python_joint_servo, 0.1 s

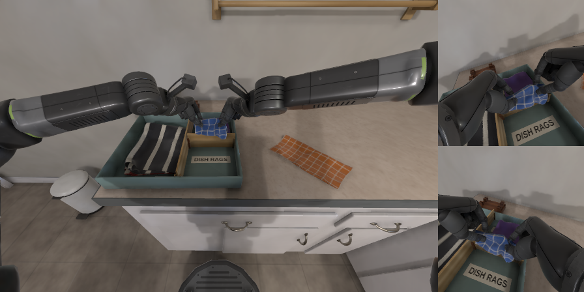R joints 128 29 -122 109 66 -37 108, 520 -6 138, 10 48 -87, 99 -1 11, 0, tips 16 40 124, 16 55 125, 7 45 62, -10 43 56, -22 42 50. L joints 104 44 -91 111 66 -58 84, 519 67 138, 9 -44 -89, -99 0 -10, 0, tips 17 -40 124, 16 -56 125, 7 -45 63, -10 -43 56, -22 -42 51. Torso joints 306. Base. Head 0 42. Camera 92 0 435, 72 0 -69, 0 -100 0
right.servo_j([2.237, 0.508, -2.133, 1.903, 1.159, -0.639, 1.885])
right.gripper.move(0.000)
right.move_thumb(0.016, 0.040, 0.124)
right.move_index(0.016, 0.055, 0.125)
right.move_middle(0.007, 0.045, 0.062)
right.move_ring(-0.010, 0.043, 0.056)
right.move_little(-0.022, 0.042, 0.050)
left.servo_j([1.811, 0.769, -1.583, 1.942, 1.145, -1.006, 1.472])
left.gripper.move(0.000)
left.move_thumb(0.017, -0.040, 0.124)
left.move_index(0.016, -0.056, 0.125)
left.move_middle(0.007, -0.045, 0.063)
left.move_ring(-0.010, -0.043, 0.056)
left.move_little(-0.022, -0.042, 0.051)
torso.move(0.306)
base.move(0.000, 0.000, 0.000)
head.move(0.001, 0.733)

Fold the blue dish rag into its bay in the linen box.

right.servo_j([2.209, 0.543, -2.119, 2.021, 0.961, -0.697, 2.040])
right.move_thumb(0.016, 0.048, 0.121)
right.move_index(0.017, 0.048, 0.122)
right.move_ring(-0.011, 0.042, 0.057)
right.move_little(-0.022, 0.042, 0.051)
left.servo_j([1.785, 0.811, -1.594, 2.064, 1.023, -1.010, 1.570])
left.move_thumb(0.016, -0.046, 0.121)
left.move_index(0.018, -0.048, 0.122)
